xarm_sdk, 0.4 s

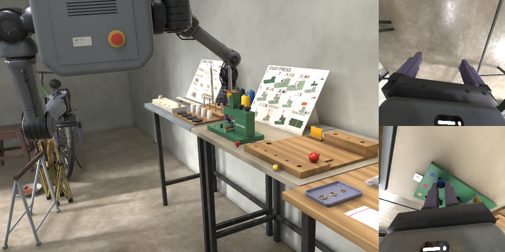R 436 -531 852, -12 8 -99, -53 -85 -1, 18. L 469 221 821, 0 0 -100, 0 100 0, 94. Base. Camera -1126 -71 1268, 95 -16 -26, -19 -98 -7
right.set_servo_cartesian([435.6, -530.7, 852.3, -179.5, 8.2, -31.8])
right.set_gripper_position(167)
left.set_servo_cartesian([468.7, 220.6, 821.1, -180.0, 0.0, 180.0])
left.set_gripper_position(850)
base.move(0.0, 0.0, 0.0)

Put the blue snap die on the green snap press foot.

right.set_servo_cartesian([437.4, -528.9, 845.3, -180.2, 8.2, -31.4])
right.set_gripper_position(2)
left.set_servo_cartesian([468.7, 220.5, 821.1, -180.0, 0.0, 180.0])
base.move(-0.1, 0.0, 0.0)
